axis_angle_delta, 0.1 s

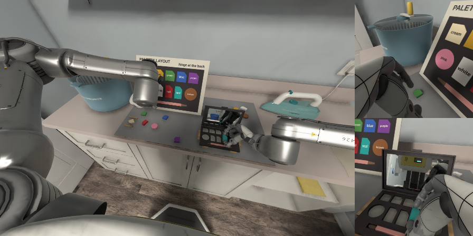R 498 -148 31, 9 54 -84, 100 -5 8, 16, tips 16 28 123, 17 73 124, 7 48 73, -11 44 65. L 555 249 128, 45 -12 -88, -26 -97 0, 23, tips 15 -23 122, 17 -78 124, 7 -47 80, -11 -43 71. Base. Head 11 47. Camera 134 15 524, 67 13 -73, 19 -98 0

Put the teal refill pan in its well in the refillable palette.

right position: -0.2 -0.2 -0.5; rotation: 0.72 -0.46 -0.52 1.1; gripper: 0.1; thumb: 0.0 0.4 -0.1; index: 0.0 -0.4 -0.1; middle: 0.0 0.0 -0.1; ring: 0.0 0.1 -0.1
left position: 0.0 0.0 0.0; gripper: 2.4; thumb: 0.0 0.1 0.0; index: 0.0 0.0 0.0; middle: 0.0 0.0 0.0; ring: 0.0 0.0 0.0
base: 0.0 0.0 0.0
